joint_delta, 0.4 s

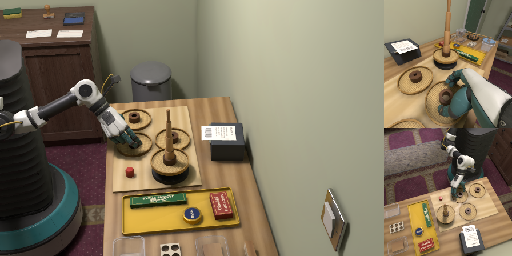R joints 11 32 103 -4 -78 97, 513 -470 48, 52 9 -85, 16 -99 0, 57, tips 15 11 124, 23 85 126, 7 82 126, -10 40 66, -22 39 60. Torso joints 290. Base. Camera 349 -1749 1095, 22 75 -62, 96 -28 0

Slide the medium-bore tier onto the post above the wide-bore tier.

R493492486490519503487t500506500i500493500m500490500r500500500l500500500 B500500500
